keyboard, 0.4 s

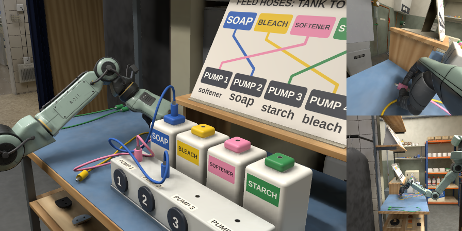R -18 413 1047, 24 92 32, 86 -5 -51, 3, tips 23 36 130, 24 65 133, 8 52 77, -14 50 69. Base. Camera 443, 0 32 95, 100 0 0

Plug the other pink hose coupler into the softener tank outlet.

> a1 r15 x3 middle 0 1 -1 ring 0 1 -1
